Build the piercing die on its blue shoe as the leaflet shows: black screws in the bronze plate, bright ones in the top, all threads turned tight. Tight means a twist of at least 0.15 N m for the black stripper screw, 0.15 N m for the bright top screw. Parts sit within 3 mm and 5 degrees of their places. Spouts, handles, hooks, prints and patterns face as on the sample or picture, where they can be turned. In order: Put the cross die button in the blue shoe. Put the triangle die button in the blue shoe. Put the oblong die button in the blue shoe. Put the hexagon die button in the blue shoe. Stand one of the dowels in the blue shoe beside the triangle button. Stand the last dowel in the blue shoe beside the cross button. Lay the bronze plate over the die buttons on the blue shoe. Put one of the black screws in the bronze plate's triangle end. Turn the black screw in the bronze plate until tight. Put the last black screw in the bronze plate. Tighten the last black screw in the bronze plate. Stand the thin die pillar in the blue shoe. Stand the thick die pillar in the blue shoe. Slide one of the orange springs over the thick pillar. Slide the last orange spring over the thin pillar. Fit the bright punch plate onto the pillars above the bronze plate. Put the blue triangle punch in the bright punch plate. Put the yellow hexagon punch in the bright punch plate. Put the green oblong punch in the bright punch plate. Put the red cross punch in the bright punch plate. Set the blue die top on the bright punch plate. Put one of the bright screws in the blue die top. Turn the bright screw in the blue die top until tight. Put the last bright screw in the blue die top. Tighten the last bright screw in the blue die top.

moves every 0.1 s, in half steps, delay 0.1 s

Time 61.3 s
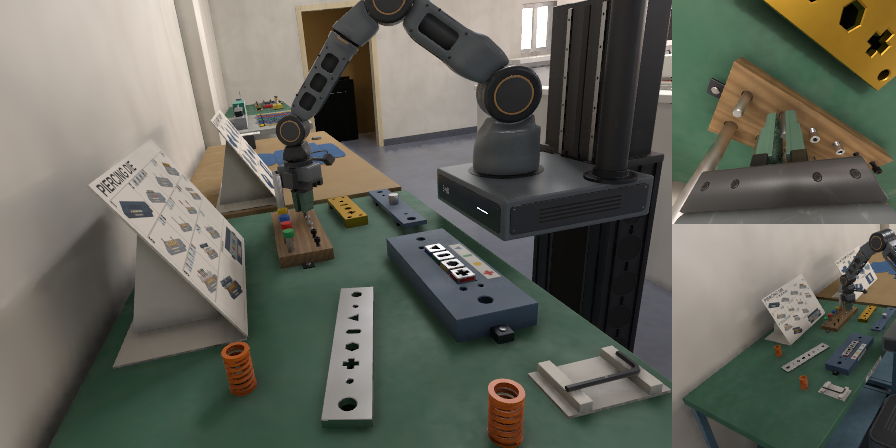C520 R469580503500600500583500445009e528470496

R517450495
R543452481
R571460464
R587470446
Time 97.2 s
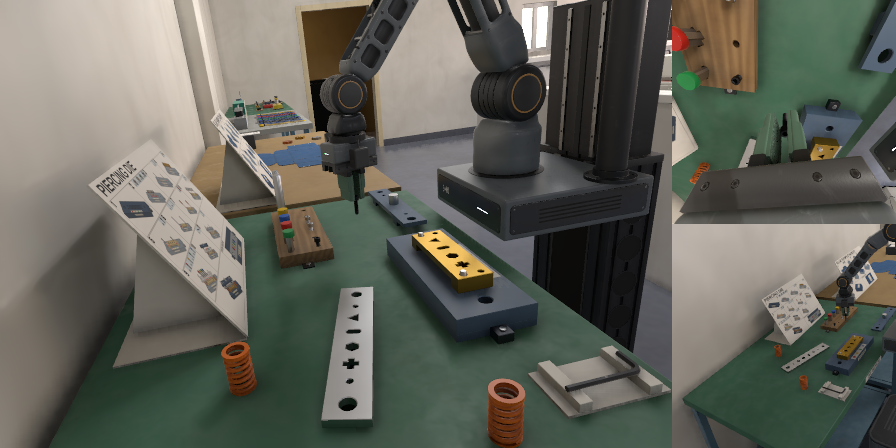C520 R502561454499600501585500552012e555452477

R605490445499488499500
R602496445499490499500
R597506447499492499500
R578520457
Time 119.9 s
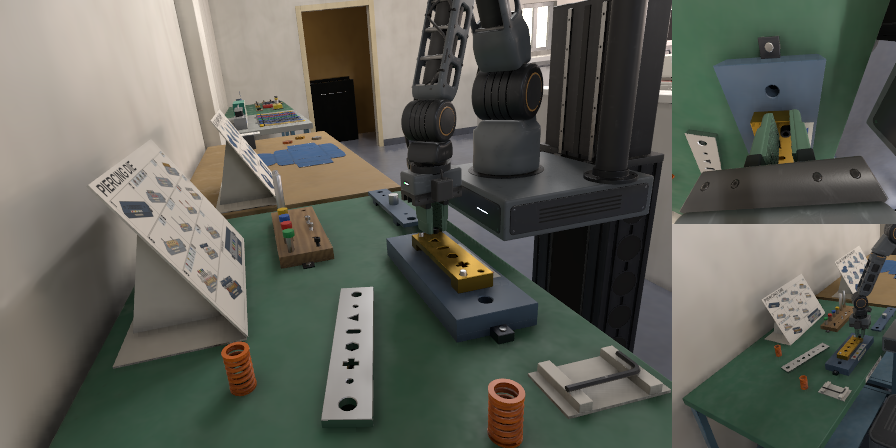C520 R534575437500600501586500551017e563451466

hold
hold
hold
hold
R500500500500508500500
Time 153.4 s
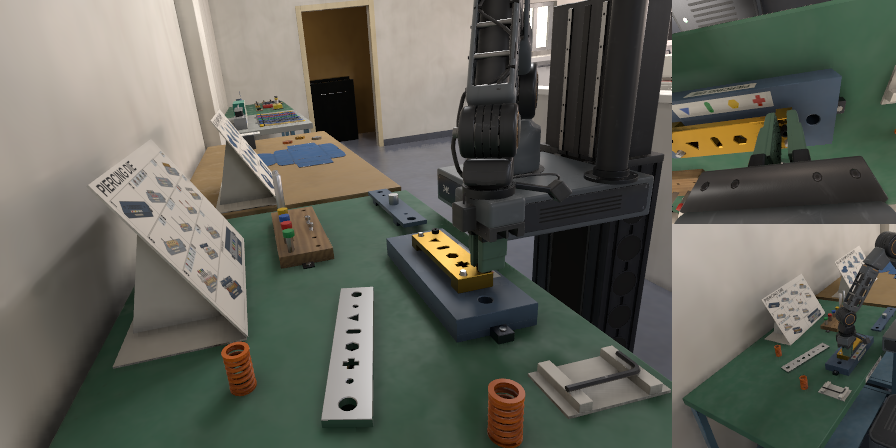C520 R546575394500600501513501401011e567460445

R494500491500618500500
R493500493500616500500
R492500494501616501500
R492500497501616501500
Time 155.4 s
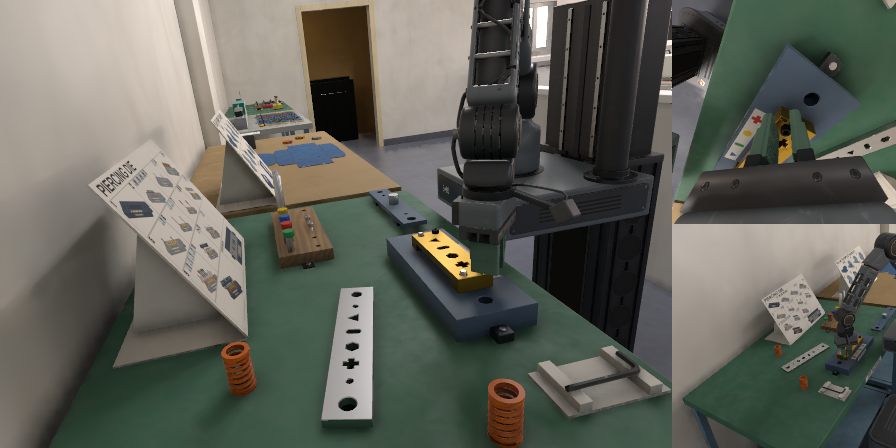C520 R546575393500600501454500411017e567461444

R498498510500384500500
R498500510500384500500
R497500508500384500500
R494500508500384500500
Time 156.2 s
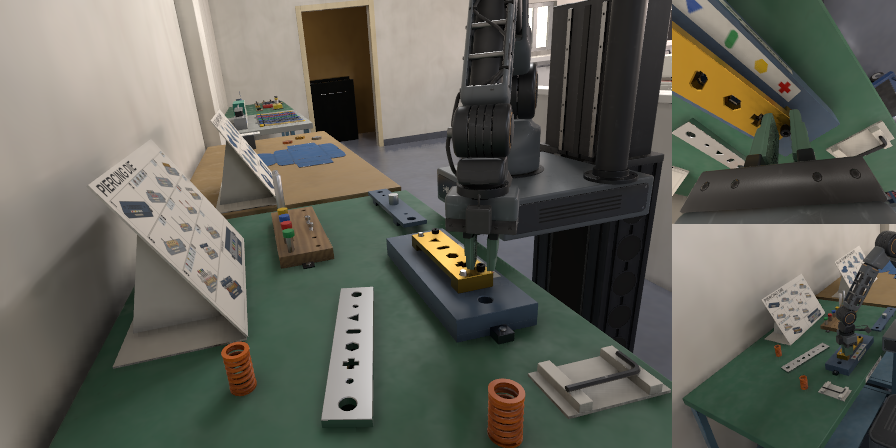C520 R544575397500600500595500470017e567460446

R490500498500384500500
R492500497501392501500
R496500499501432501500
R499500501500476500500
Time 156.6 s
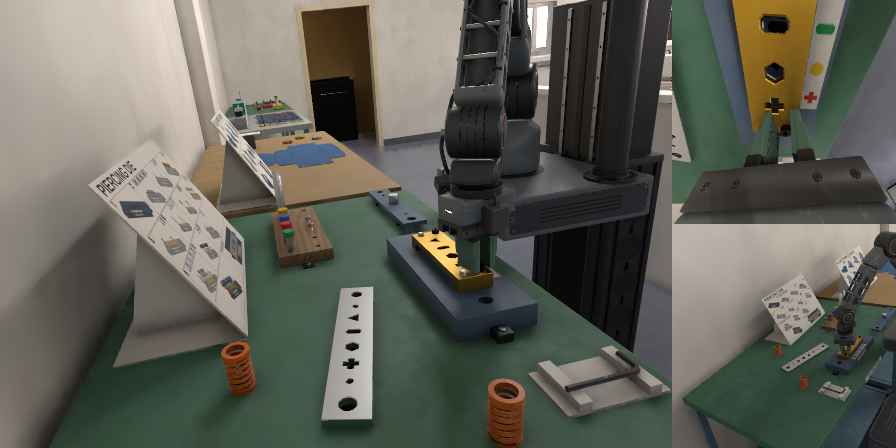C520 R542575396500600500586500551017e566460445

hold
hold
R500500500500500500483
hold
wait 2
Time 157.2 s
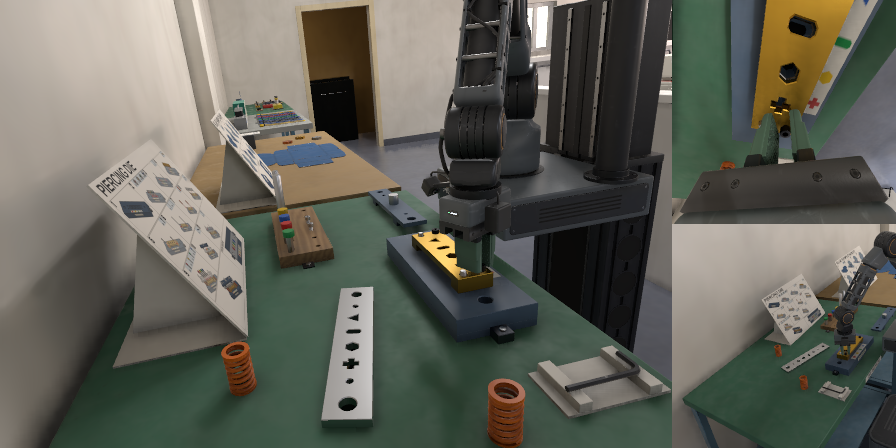C520 R542575396500600500580500560017e566460445

hold
hold
R501498501500508500500
R504500501500548500500
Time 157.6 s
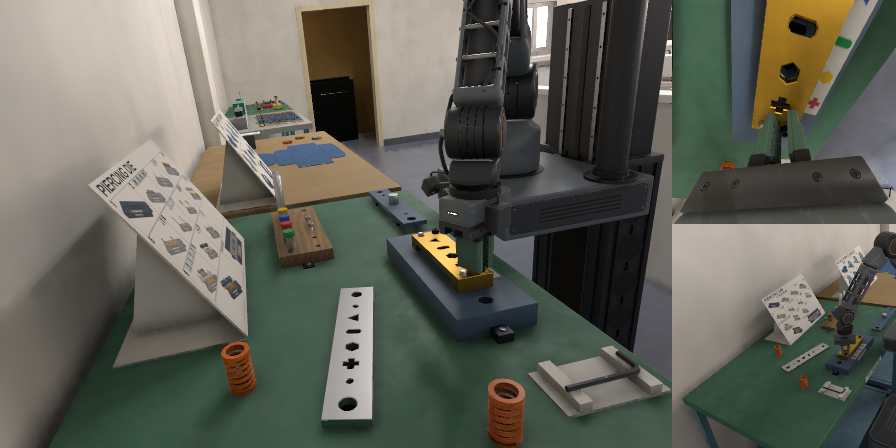C520 R542575396500600500580500560012e566460445

R508500503500592500500
R510500502500612500500
R510500499500616500500
R509500497500616500500
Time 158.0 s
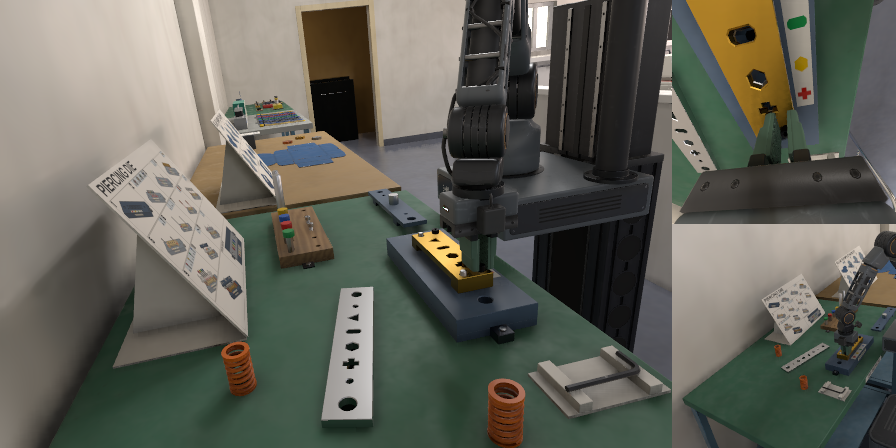C520 R543575397500600500600500508012e566460446

R509500494500616500500
R507500493500618500500
R506500492500616500500
R503500492500616500500
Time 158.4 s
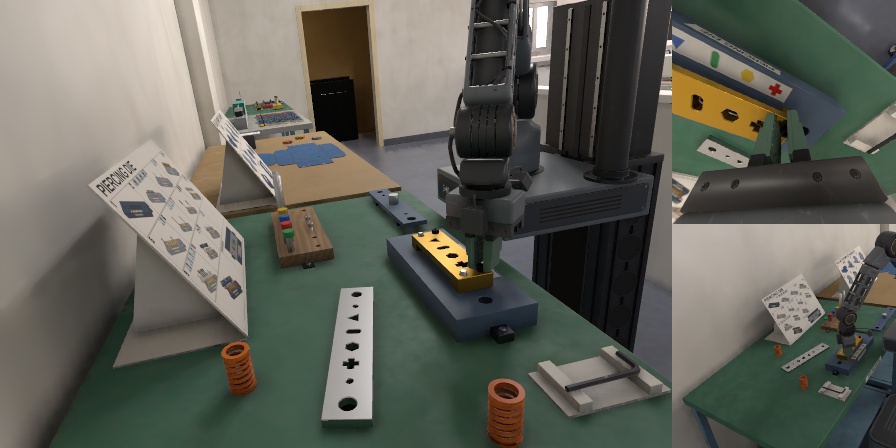C520 R545575396500600501570501429012e567460445

R502500490500616500500
R499500490500616500500
R497500491500616500500
R494500491500616500500
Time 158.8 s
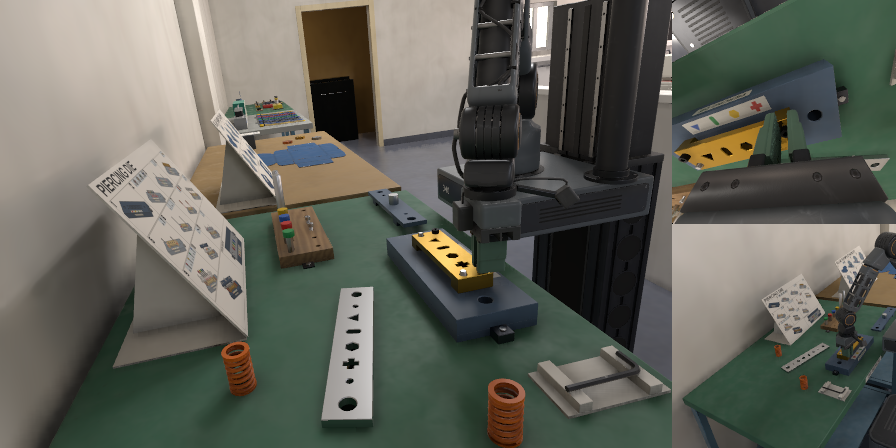C520 R546575394500600501491501400012e567461444

R493500493500616500500
R492500494500616500500
R489500497500616500500
R489500500501616501500
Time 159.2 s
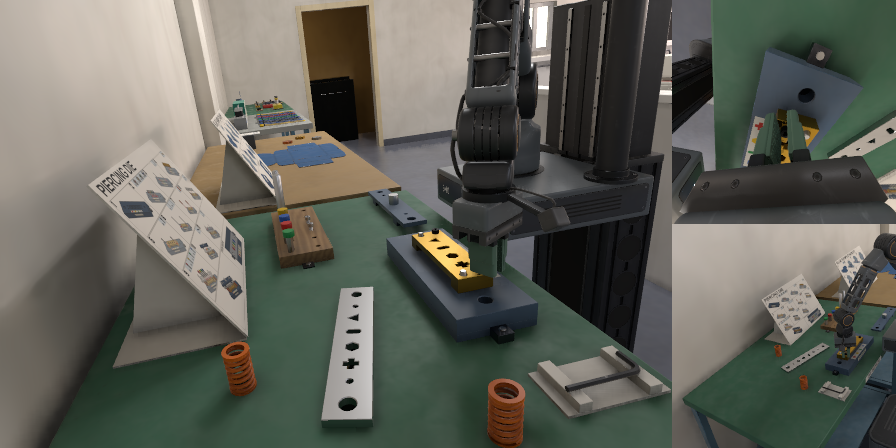C520 R545575392500600500418500443012e567461443

R490500501501608501510
R494500503500568500505
hold
hold
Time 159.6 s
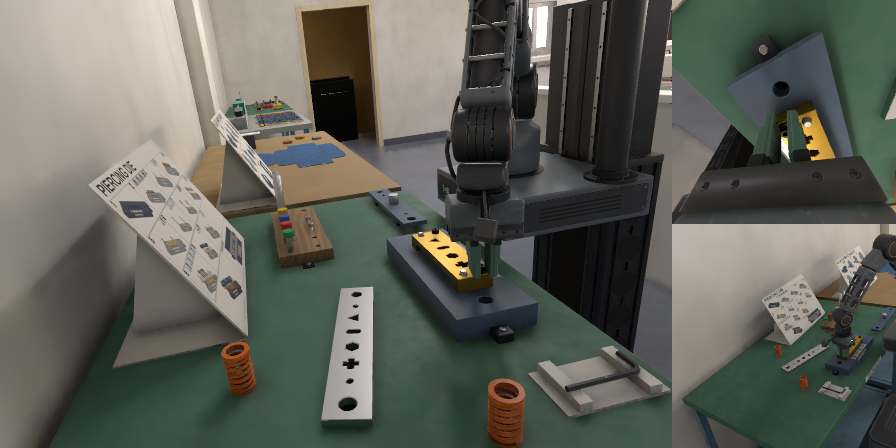C520 R543575391500600500401500511013e566462443

R500500500501492501500
R503500500501452501500
R507500501500408500500
R510498504500388500500
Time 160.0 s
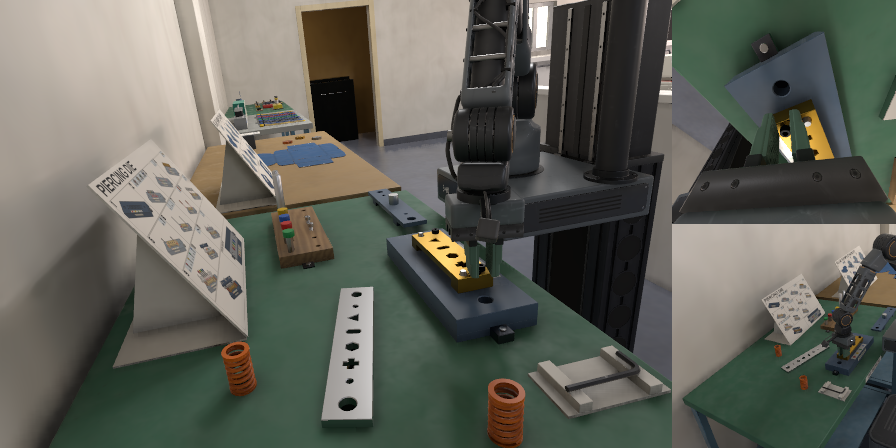C520 R543575392500600501400500498017e566462443

R510498504500384500500
R507500504500384500500
R504500507500384500500
R504500510500384500500
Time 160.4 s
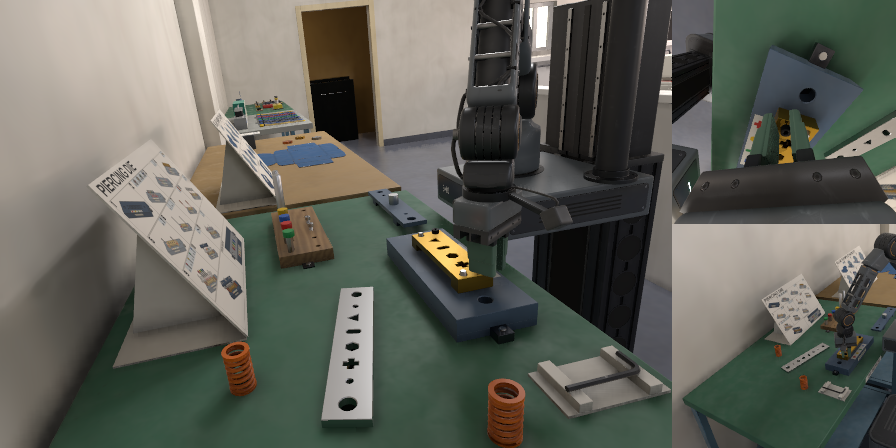C520 R545575393499600500436500423017e567461444

R503500511501384499500
R501500510501384499500
R497500508500384500500
R496500510500384500500
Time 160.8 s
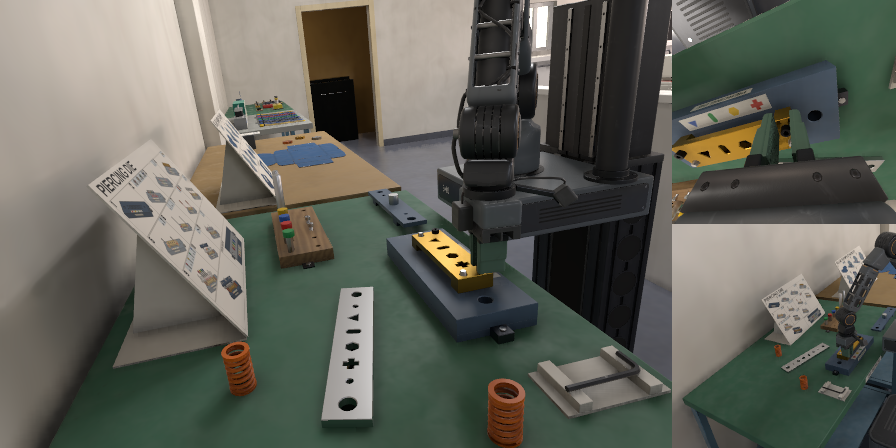C520 R546575395500600500528501404017e567460445

R494500508500384500500
R491500506500382500500
R490500504500384500500
R491500503500384500500
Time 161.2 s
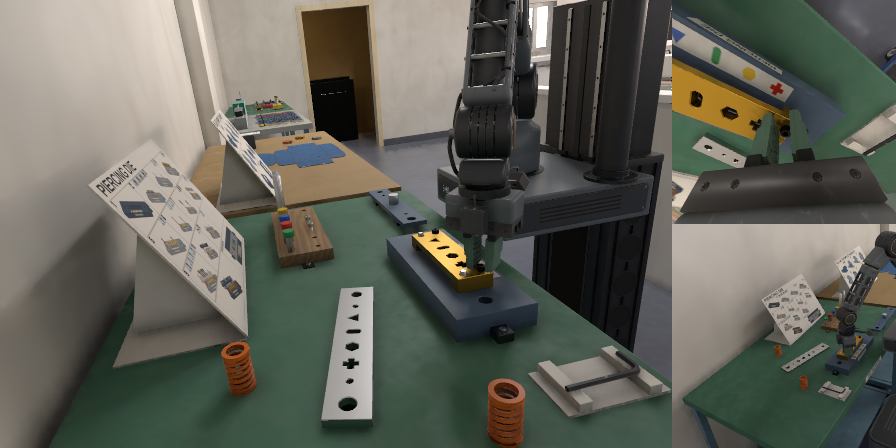C520 R545575396500600500586500450017e567460445

R490500501500384500500
R490498498500384500500
R492498497500392500483
R496500499500432500500
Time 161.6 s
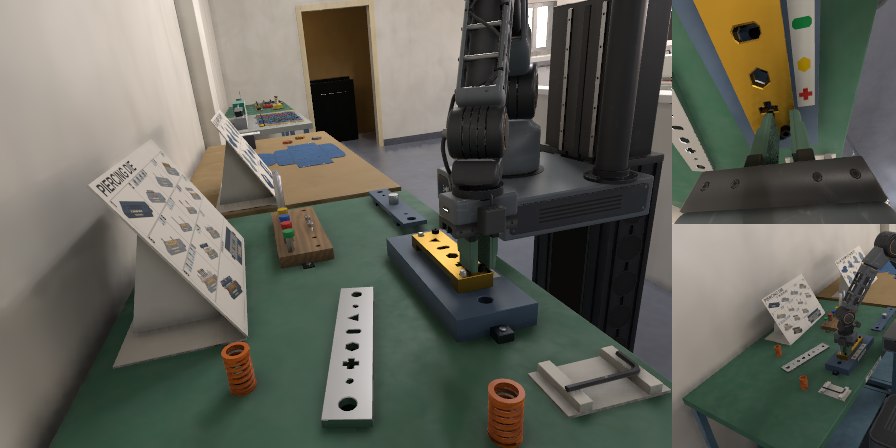C520 R542575396500600500591500542017e566460446

R497502500500474500500
R500500500
hold
hold
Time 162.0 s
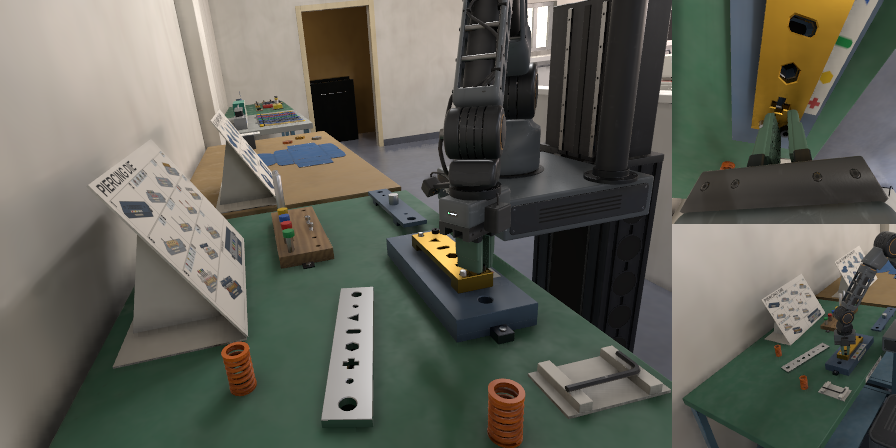C520 R542575396500600500580500560013e565460445

R501500501500508500500
R504500501500548500500
R508500503500592500500
R510500502500612500500
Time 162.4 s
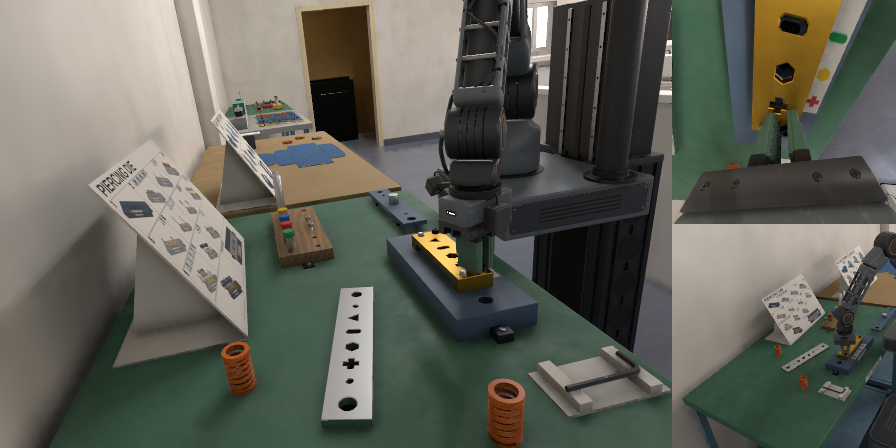C520 R543575397500600500592500539012e566460446

R510500502500614500500
R510500499500618500500
R510500496500616500500
R507500493500616500500
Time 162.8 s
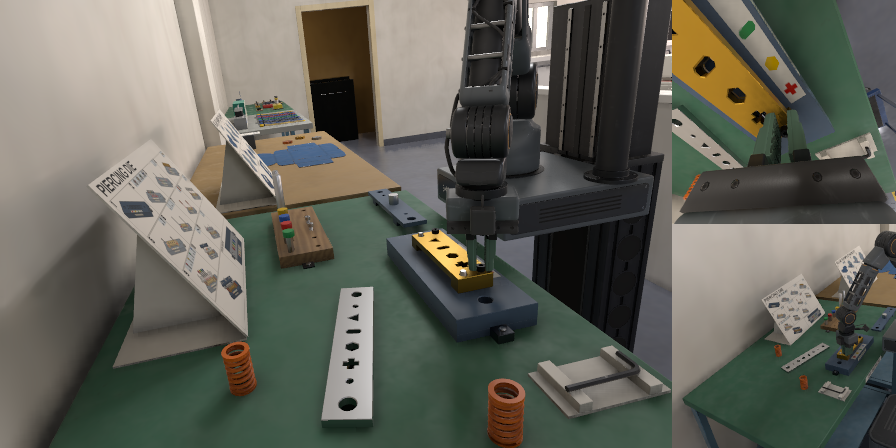C520 R544575397500600500594500465012e567460446

R506500492500616500500
R503500492500616500500
R502500490500616500500
R500500492500616500500
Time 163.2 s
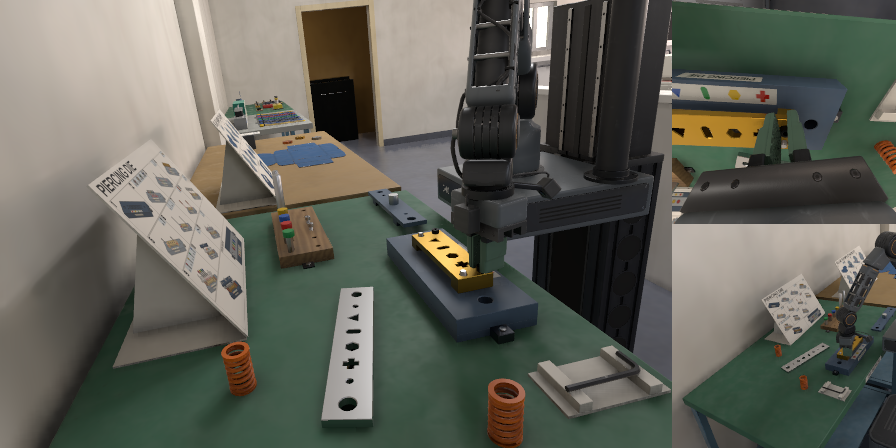C520 R546575395500600500534500406012e567460445

R497500491500616500500
R494500491500616500500
R493500493500616500500
R492500494500616500500
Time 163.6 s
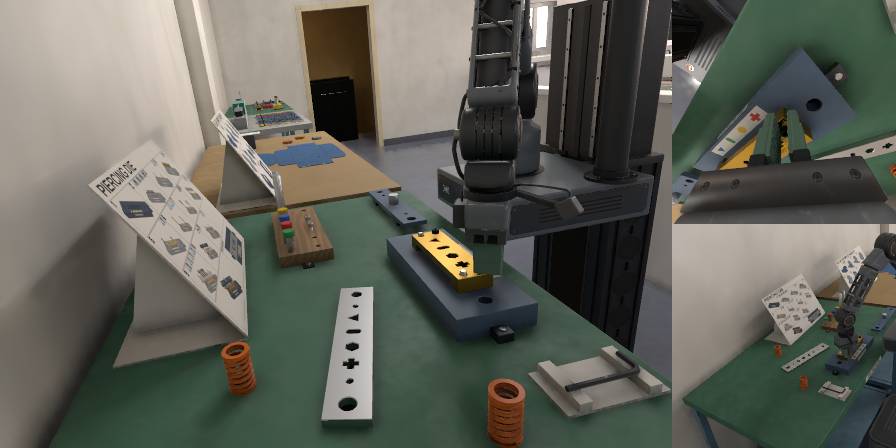C520 R546575393500600500450500413012e567461444

R490500496500618500500
R490500498500618500500
R490500501500608500500
R493500501500568500500
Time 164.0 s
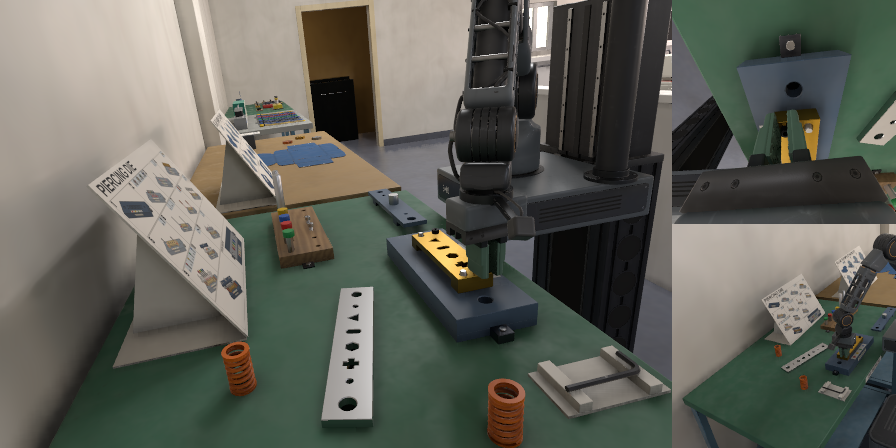C520 R544575392500600500402500482012e566462443

R497500503500524500500
hold
hold
R500500503500500500510
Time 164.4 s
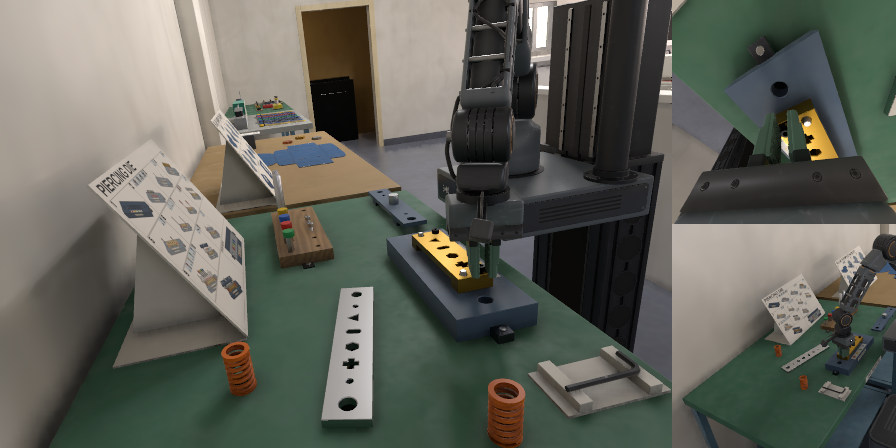C520 R543575391500600500401500513012e566462443

R500500503500500500505
hold
hold
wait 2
R503498500500474500500
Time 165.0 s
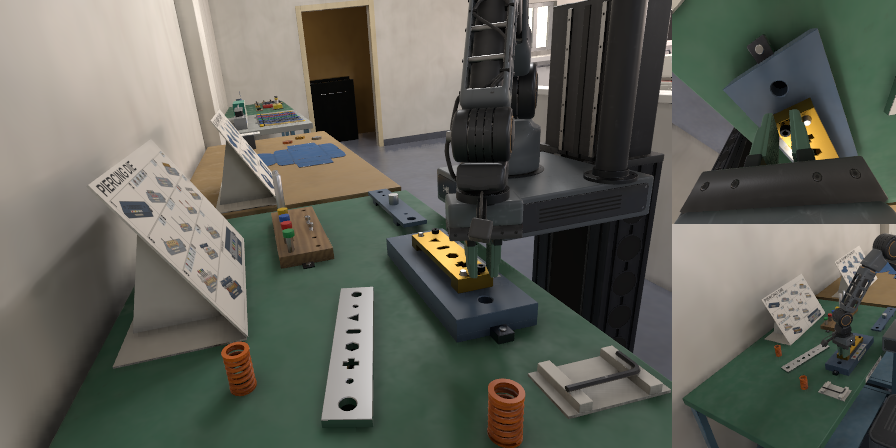C520 R543575392500600500401500513017e566462443

R506498500500428500500
R508500500500394500500
R508500503500384500500
R508500506500384500500
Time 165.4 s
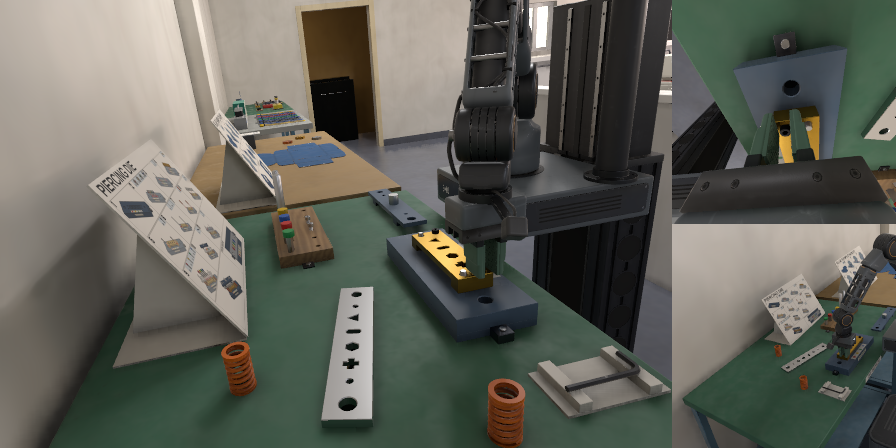C520 R545575392500600500410500457017e567462443

R507500507500384500500
R506500509500384500500
R504500510500384500500
R501500510500384500500
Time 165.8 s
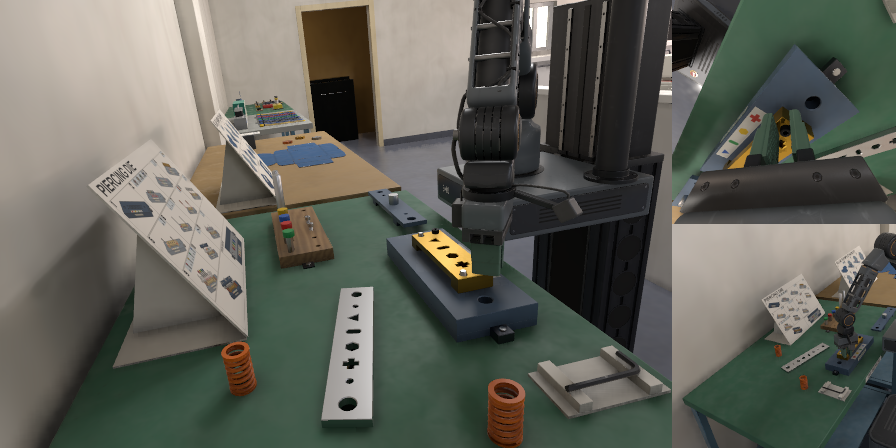C520 R546575393500600500464500407017e567461444

R498500510500382500500
R496500510500382500500
R494500508500384500500
R493500507500386500500
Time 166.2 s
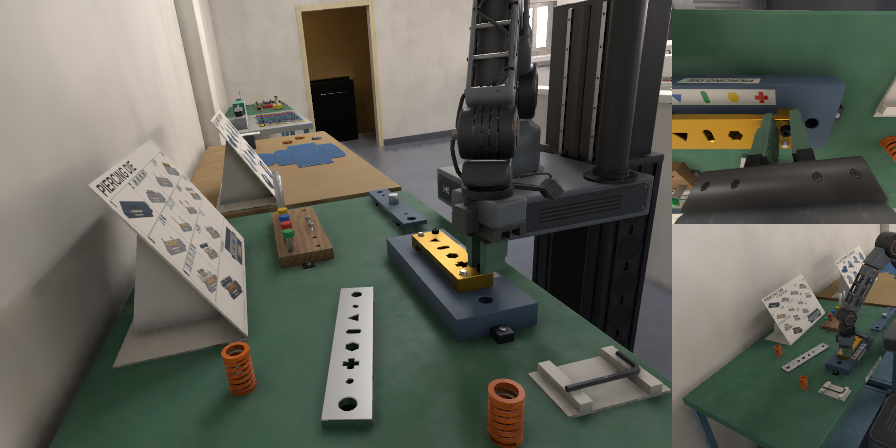C520 R546575395500600500548500412017e567460445

R491500506500384500500
R490498504500382500500
R490498501500382500500
R492500500500384500500
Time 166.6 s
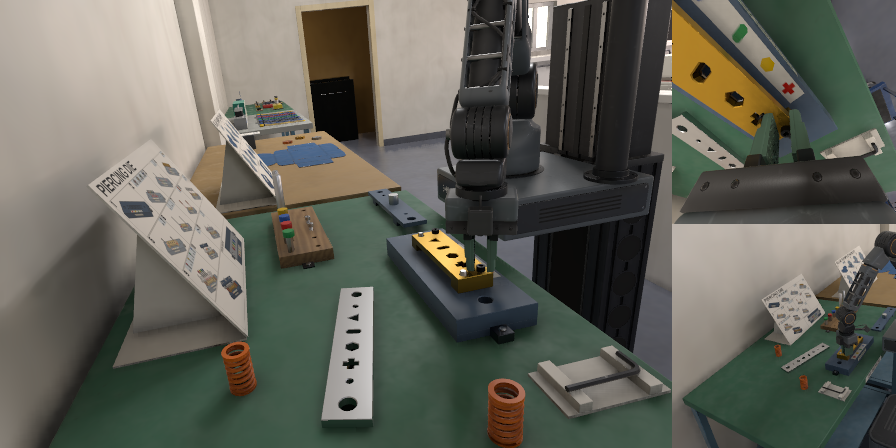C520 R544575397500600500598500480017e566460446

R492500497501384501500
R492500497501408501483
R496500499500456500500
hold
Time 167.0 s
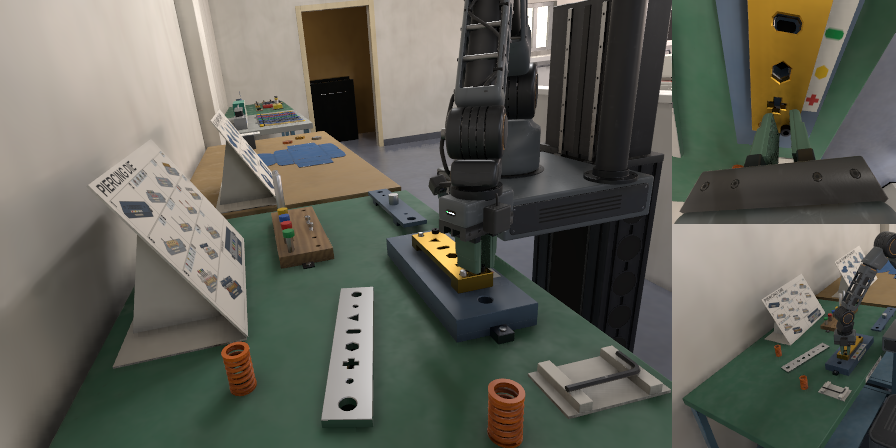C520 R542575396500600501583500556017e566460445

R501500501500500500500
hold
hold
R501500501500526500500
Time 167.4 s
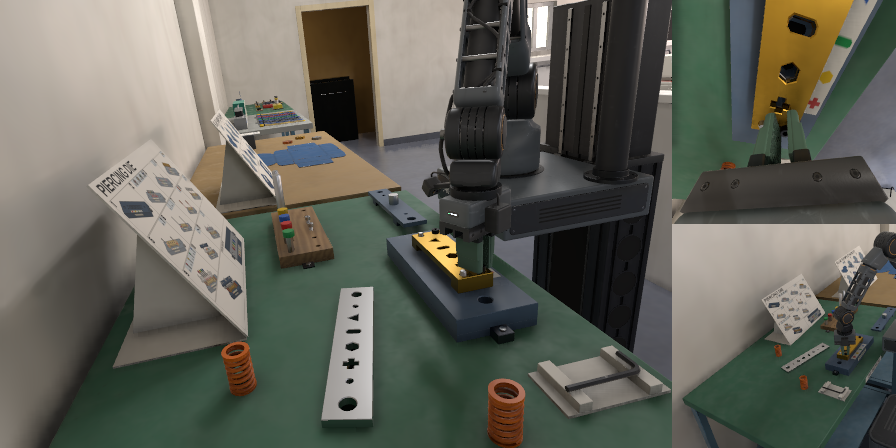C520 R542575396500600500580500560012e566460445

R506500503500572500500
R508500503500604500500
R510500502500614500500
R510500499500616500500
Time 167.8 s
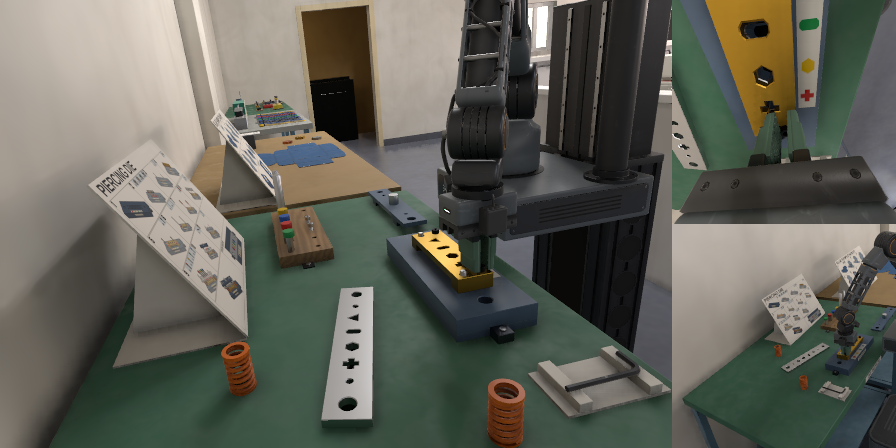C520 R543575397500600500598500519012e566460445

R509500497500616500500
R509500494500616500500
R507500493500618500500
R506500492500616500500
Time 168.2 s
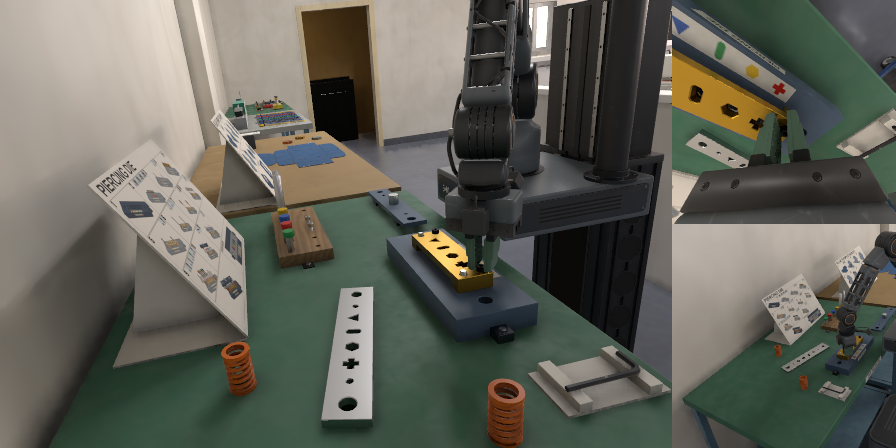C520 R545575396500600501578500437012e567460445

R503500492500616500500
R500500492500616500500
R499500490500616500500
R497500491500616500500
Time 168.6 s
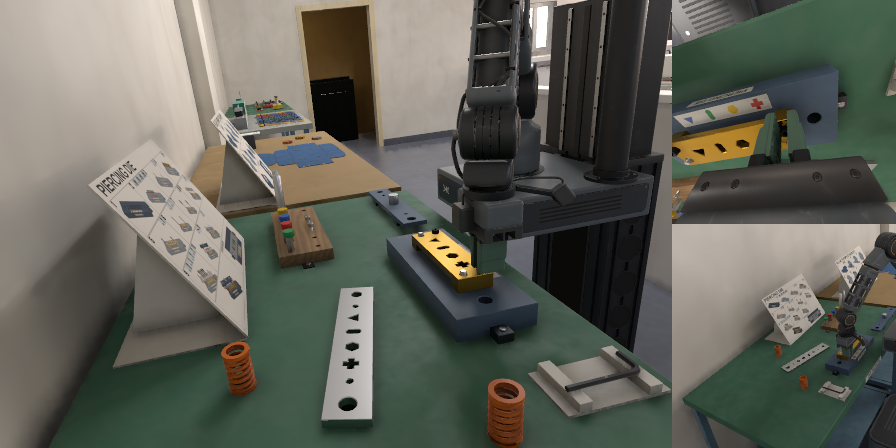C520 R546575394500600500491500400012e567461444

R494500491500618500500
R493500493500616500500
R490500496500616500500
R490500498500616500500
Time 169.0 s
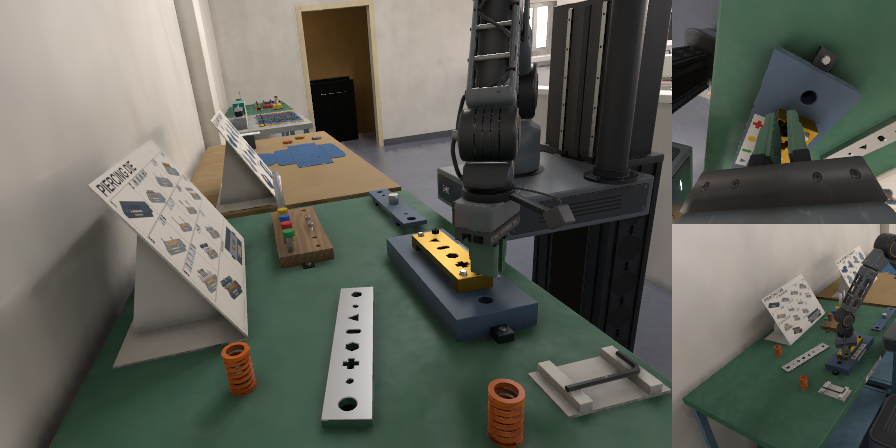C520 R545575392500600500425500434012e567461443

R489500500501616501500
R493500501501590501510
R496500501500544500505
R499500501500512500500
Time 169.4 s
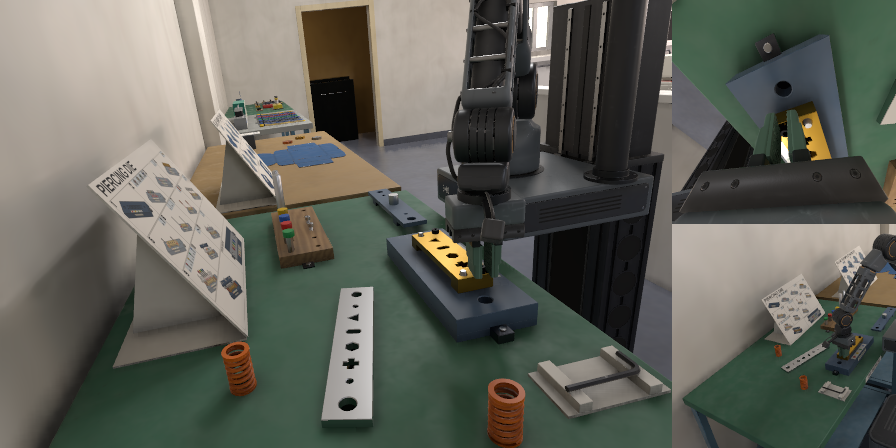C520 R543575391500600500400500507012e566462443

hold
hold
hold
R503500500500476500500
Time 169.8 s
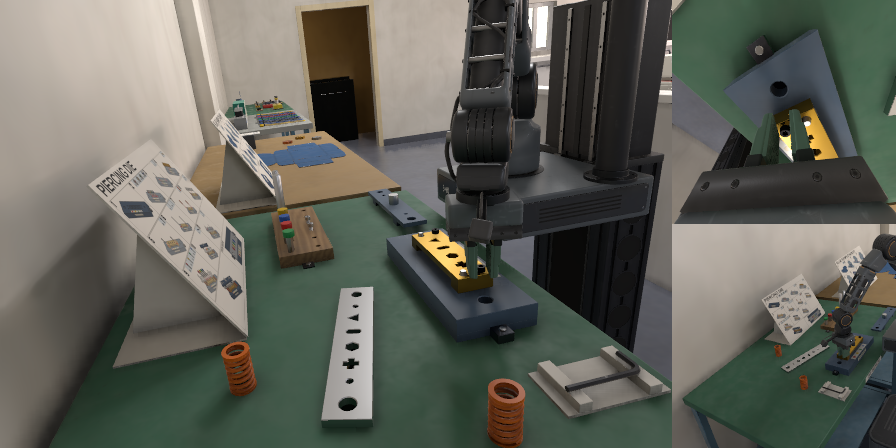C520 R543575392500600500401500513017e566462443

R507500501500434500500
R508500503500404500500
R508500503500394500500
R507500504500392500500
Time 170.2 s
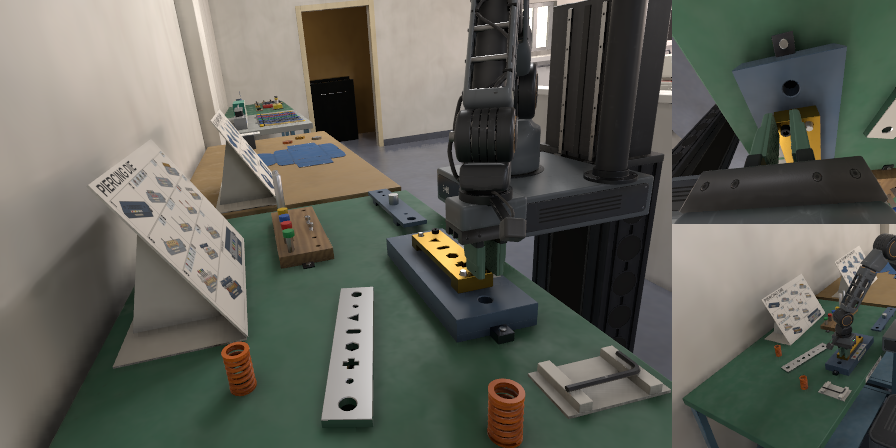C520 R544575392500600500404500471017e566462443

R506498506500392500500
R504498507500392500500
R504500507500394500500
R503500509500394500500
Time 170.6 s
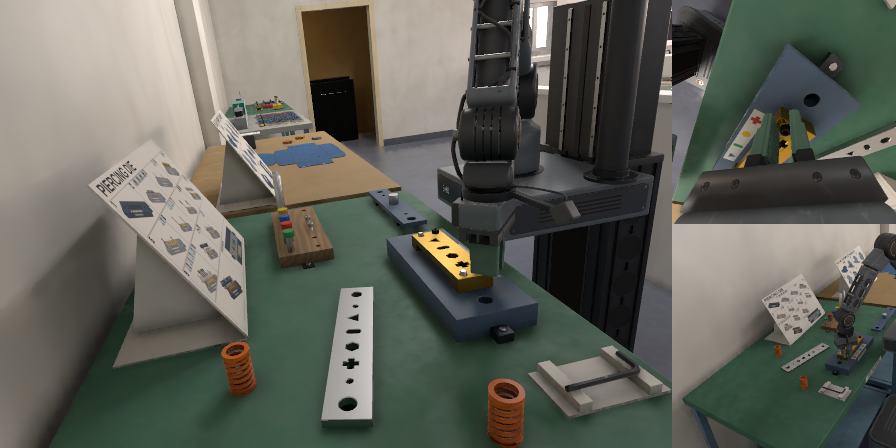C520 R546575393500600500463500407017e567461444

R501500510500392500500
R498500510501392499500
R497500508501394499500
R496500507500394500500
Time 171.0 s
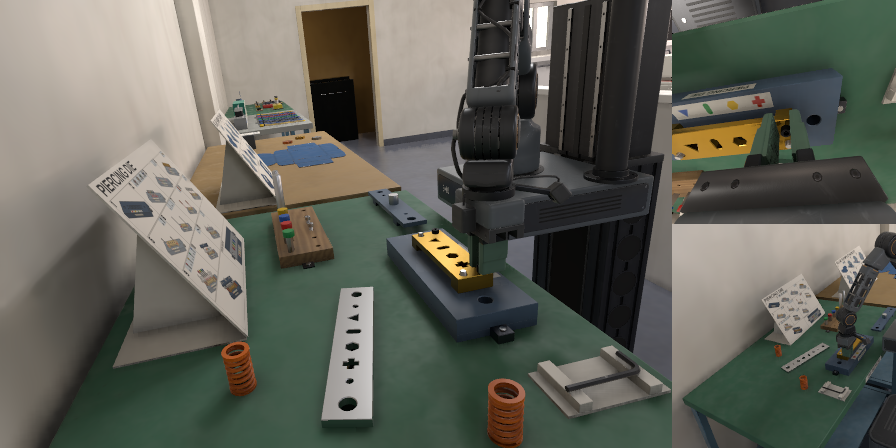C520 R546575395500600500532500405017e567460445

R493500507500392500500
R491500506500394500500
R490500504500394500500
R491500503500394500500
